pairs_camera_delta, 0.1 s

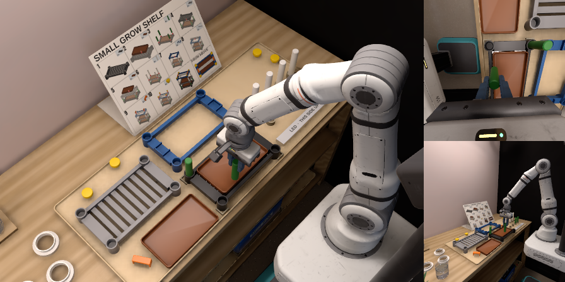R 68 65 1322, 0 54 84, -77 -53 34, 21. Base. Camera 1286, 0 -55 -83

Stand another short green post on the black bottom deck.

position x=-26 y=+40 z=-17 rotation rx=-0.4 ry=-0.2 rz=+0.1 grip=-12 | base forward=+0 left=+0 turn_left=+0.0
